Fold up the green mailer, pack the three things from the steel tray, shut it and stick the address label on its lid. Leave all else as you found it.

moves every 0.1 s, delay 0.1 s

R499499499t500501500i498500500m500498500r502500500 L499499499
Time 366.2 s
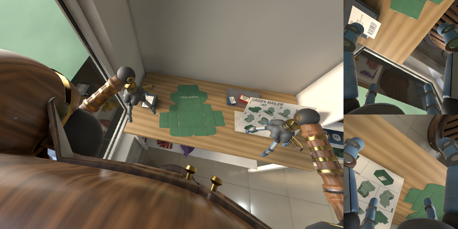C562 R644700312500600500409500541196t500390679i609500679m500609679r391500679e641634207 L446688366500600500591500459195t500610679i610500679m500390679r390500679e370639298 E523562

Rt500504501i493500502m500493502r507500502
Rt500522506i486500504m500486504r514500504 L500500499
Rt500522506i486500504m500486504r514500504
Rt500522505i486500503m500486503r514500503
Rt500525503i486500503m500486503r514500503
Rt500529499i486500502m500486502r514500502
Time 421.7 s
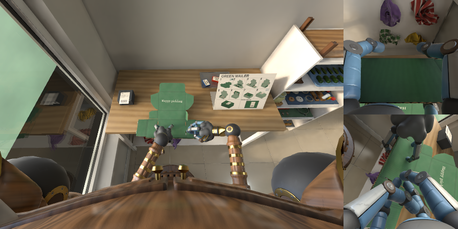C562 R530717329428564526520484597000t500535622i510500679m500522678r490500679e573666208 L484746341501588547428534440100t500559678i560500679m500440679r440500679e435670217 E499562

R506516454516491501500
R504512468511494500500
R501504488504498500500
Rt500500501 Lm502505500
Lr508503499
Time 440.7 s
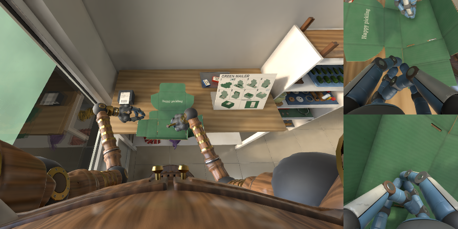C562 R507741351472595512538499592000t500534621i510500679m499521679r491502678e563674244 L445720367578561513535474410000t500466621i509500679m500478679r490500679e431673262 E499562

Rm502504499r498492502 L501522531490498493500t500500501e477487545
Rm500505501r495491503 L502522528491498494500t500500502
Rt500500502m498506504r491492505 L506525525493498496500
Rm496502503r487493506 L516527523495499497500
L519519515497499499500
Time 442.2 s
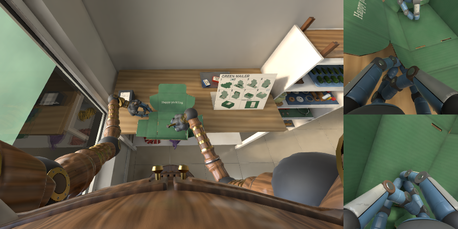C562 R507741350472595512538499592000t500535620i510500679m501519679r492503678e563674243 L456735377585552489515456411000t500466621i510499679m500478679r490500679e422664290 E499562

Rm498506500r497492503 L514496468515501501500
Rt500500499m495507501r493490504 L518498474515499502500i501504501
Rm494508502r489490505 L522498480516497504500
Rm494509504 L527497486515496507500t500500501i499502501
L532497492512496509500i499500501
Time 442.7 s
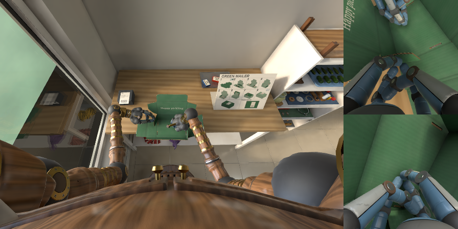C562 R507741351472595512538499592000t500535621i511499680m500521676r495499677e562674244 L464732363581558506517485403000t500466620i510502678m500478679r490500679e433673260 E499562

L535498499508496508500t500500501i500497501
Rt500500501m502498501r495505502 L535499506503496506500i501497501
Rm503495500r492509503 L531504514501496504500i501498500m502499501
Rm504494500r489510505 L526510518500497501500t500500499m502498501
Rm503494500r487510506 L517508512500498500500m502497502
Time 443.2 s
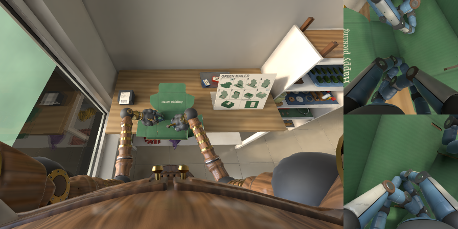C562 R507741351472595513538499592000t500535622i511500679m500521677r493498677e562674245 L481733365572567519525500403000t500466622i509500680m500479678r490500679e438674249 E499562

Rt500500499m500499501
Rm497505503 L494491495501500499500m499497501
L486481490501501499500t500500501m498498500
L483477488m496499499
L483477487500502499500m496501498
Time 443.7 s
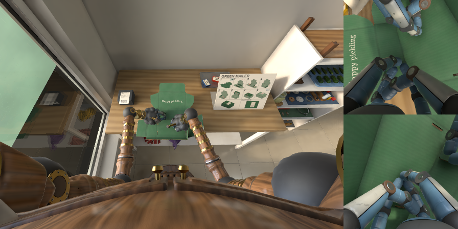C562 R507741351472595512538500593000t500535621i511500679m502518678r493502677e562674244 L482731366572566520526500403000t500466621i510500679m501476680r490500679e438674249 E499562

L483477478500503499500m499501500
L484477467500503500500m502501500
L484477461500503500500t500500499
L485480459501504500500
L487489458505505500500
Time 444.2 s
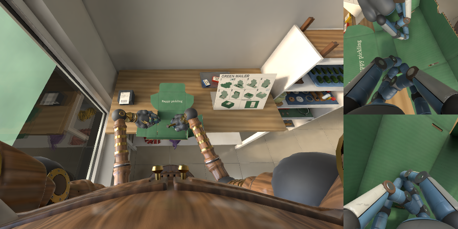C562 R507741351472595512538500593000t500534621i511500679m502518678r493503677e562674245 L472718352573566518523501403000t500466621i510500679m499477679r490500679e441674237 E499562

L490500458510506500500m500501500
L494504471508505500500t500500501
hold
Le495500501
L500500501500501500500
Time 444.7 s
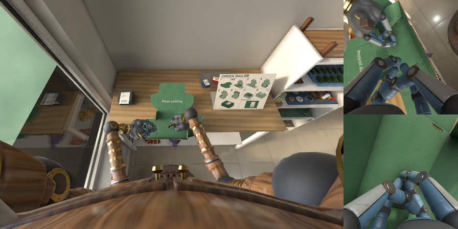C562 R507741352472595512538500593000t500535621i510500679m502518678r492503677e562674246 L467716336574564520516513402000t500466621i510500679m500478679r490500679e446671223 E499562

hold
L500500498t500500499
L499504486505502500500e498497484
L496510471512505500500e498492466
L494513462515506499500e496487457
